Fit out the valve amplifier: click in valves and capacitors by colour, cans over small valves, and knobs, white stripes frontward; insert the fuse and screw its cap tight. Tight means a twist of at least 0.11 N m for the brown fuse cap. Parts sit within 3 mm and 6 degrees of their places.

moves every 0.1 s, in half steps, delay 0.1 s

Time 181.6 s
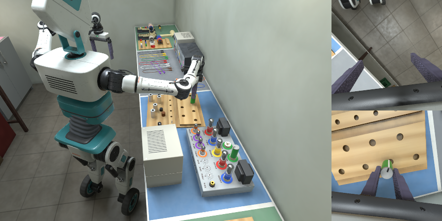C540 R547705529500600500530499595032e520642459 L387662594500600500407500537128e316603572

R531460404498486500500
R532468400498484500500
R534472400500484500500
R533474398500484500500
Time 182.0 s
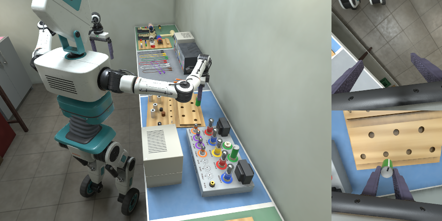C540 R554696510501600500520500598031e520635443 L387662594500600500407500537128e316603572

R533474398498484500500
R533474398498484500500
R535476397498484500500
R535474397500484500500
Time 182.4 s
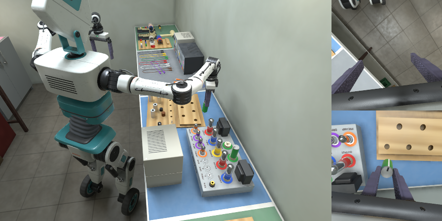C540 R562690487500600500508500600031e516625427 L387662594500600500407500537128e316603572

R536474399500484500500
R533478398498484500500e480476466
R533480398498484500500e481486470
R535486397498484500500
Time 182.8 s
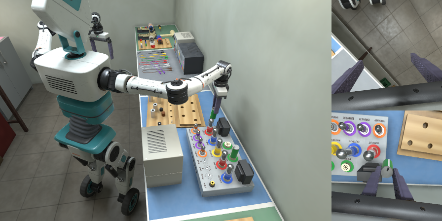C540 R569685465500600500495500600031e511618418 L387662594500600500407500537128e316603572

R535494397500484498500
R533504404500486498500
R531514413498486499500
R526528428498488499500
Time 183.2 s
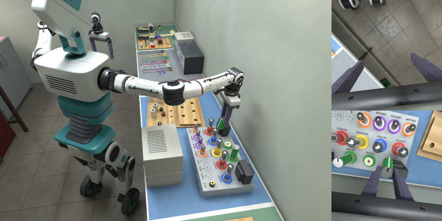C540 R577684443500600501484499599032e508616413 L387662594500600500407500537128e316603572

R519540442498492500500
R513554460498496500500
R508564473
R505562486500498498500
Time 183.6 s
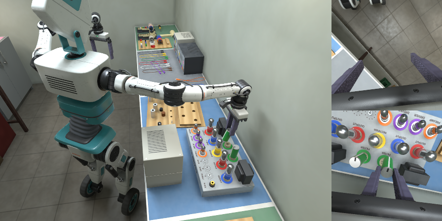C540 R581692430499600500478500597031e509618414 L387662594500600500407500537128e316603572

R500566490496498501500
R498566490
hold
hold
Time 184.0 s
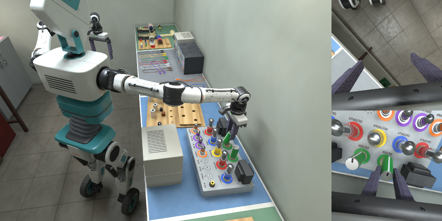C540 R582698429502600503478497597032e509619414 L386662594500600500407500537128e316603572

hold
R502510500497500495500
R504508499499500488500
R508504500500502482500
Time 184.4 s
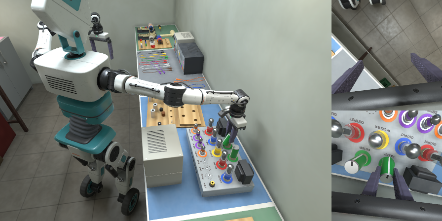C540 R582701428502600500477500597031e509619414 L387662594500600500407500537128e316603572

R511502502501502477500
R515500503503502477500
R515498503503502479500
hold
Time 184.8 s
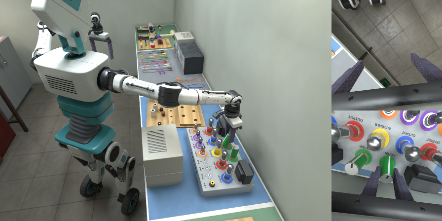C540 R582701428513599501478502598032e503615407 L387662594500600500407500537128e316603572

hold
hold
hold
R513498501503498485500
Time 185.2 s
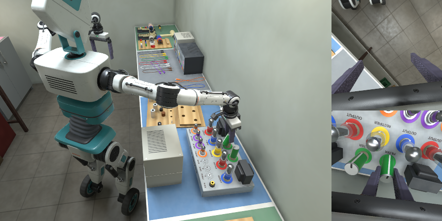C540 R582701428517598501479502598031e502614406 L387662594500600500407500537128e316603572

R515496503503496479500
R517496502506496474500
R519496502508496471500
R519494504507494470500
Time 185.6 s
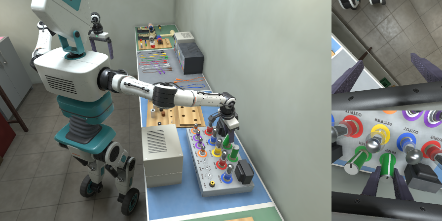C540 R583701428526596504477502597032e498612402 L387662594500600500407500537128e316603572

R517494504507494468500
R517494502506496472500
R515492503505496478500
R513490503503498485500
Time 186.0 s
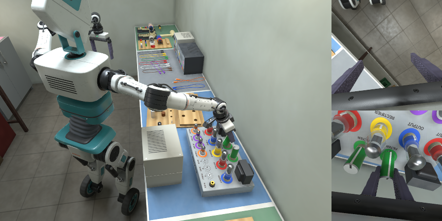C540 R584701429543590510474502597032e492610397 L387662594500600500407500537128e316603572

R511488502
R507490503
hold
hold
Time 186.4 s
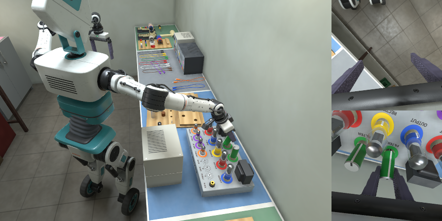C540 R585699429548587511473502596031e490609396 L387662594500600500407500537128e316603572

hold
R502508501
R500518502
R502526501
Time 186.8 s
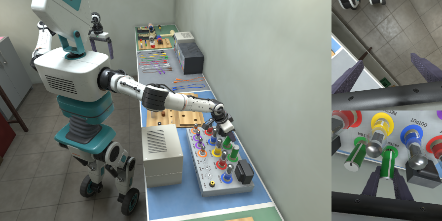C540 R585700429548587511473502596031e490609396 L387662594500600500407500537128e316603572

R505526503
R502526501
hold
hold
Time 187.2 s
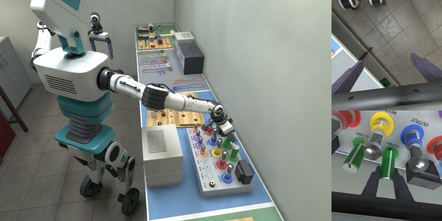C540 R586701429550586511474502596031e491609396 L387662594500600500407500537128e316602572

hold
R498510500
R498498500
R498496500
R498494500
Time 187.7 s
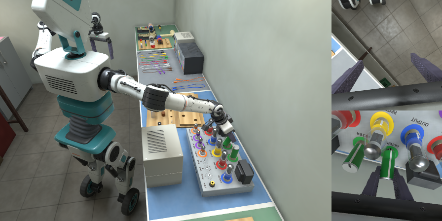C540 R586701429549587511473502596031e490609396 L387662594500600500407500537128e316603572

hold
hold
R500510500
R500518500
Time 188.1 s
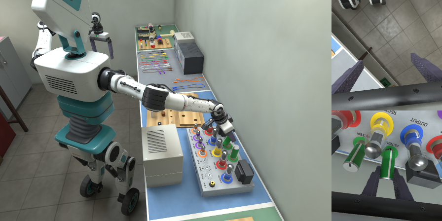C540 R586700429549587511473502596031e490609396 L387662594500600500407500537128e316603572

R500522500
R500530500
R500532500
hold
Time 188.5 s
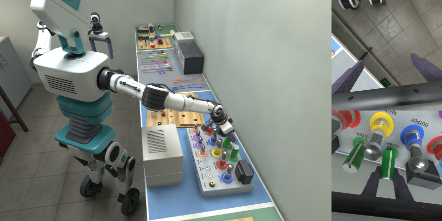C540 R586701429550586512474502596031e491609396 L386662594500600500407500537128e316602572

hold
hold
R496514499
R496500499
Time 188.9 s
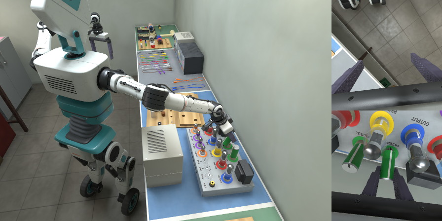C540 R586701429550586512473502596031e491609396 L387662594500600500407500537128e316603572

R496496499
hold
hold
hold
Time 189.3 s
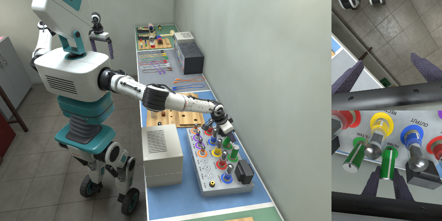C540 R586701429549587511473502596031e490609396 L387662594500600500407500537128e316603572

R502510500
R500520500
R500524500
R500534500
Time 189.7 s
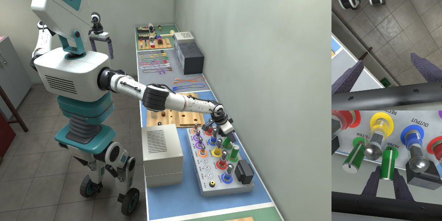C540 R586701429549587511473502596031e491609396 L387661594500600500407500537128e316602572

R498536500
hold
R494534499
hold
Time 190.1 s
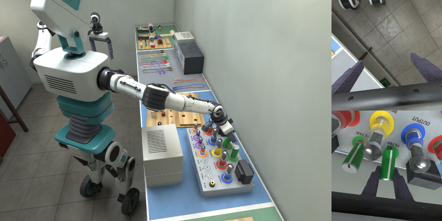C540 R586702429551585512474502596031e491610396 L387662594500600500407500537128e316603572

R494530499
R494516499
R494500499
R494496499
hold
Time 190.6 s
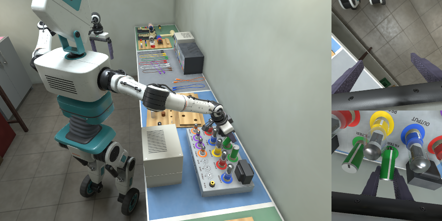C540 R586702429549586511473502596031e491609396 L387662594500600500407500537128e316603572

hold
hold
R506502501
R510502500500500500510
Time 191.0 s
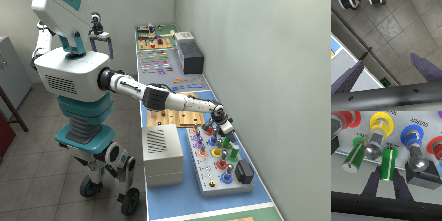C540 R586701429549587511473502596031e491609396 L387661594500600500407500537128e316603572

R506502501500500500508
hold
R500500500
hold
